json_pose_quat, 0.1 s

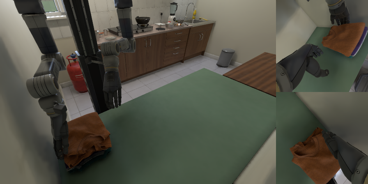R 448 -223 902, 0 58 -82, 30 -78 -55, 30, tips 55 104 74, 27 144 96, 4 154 101, -17 145 98, -39 120 88. L 385 -48 957, 0 0 -100, -87 49 0, 64, tips 15 -7 124, 21 -86 125, 4 -86 125, -13 -86 122, -27 -89 109. Base. Camera 838 -180 1354, -67 42 -61, 54 84 -2
{"right": {"position": [0.448, -0.223, 0.902], "rotation": [0.298, -0.943, -0.143, -0.045], "gripper": 0.030, "thumb": [0.055, 0.104, 0.074], "index": [0.027, 0.144, 0.096], "middle": [0.004, 0.154, 0.101], "ring": [-0.017, 0.145, 0.098], "little": [-0.039, 0.120, 0.088]}, "left": {"position": [0.385, -0.048, 0.957], "rotation": [0.000, 0.507, -0.862, 0.000], "gripper": 0.064, "thumb": [0.015, -0.007, 0.124], "index": [0.021, -0.086, 0.125], "middle": [0.004, -0.086, 0.125], "ring": [-0.013, -0.086, 0.122], "little": [-0.027, -0.089, 0.109]}, "base": [0.000, 0.000, 0.000]}

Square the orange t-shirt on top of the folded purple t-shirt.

{"right": {"position": [0.448, -0.222, 0.902], "thumb": [0.056, 0.104, 0.075], "index": [0.026, 0.143, 0.097], "middle": [0.004, 0.153, 0.102], "ring": [-0.017, 0.145, 0.097], "little": [-0.040, 0.123, 0.085]}, "left": {"thumb": [0.015, -0.008, 0.124], "ring": [-0.013, -0.087, 0.122], "little": [-0.027, -0.088, 0.109]}}
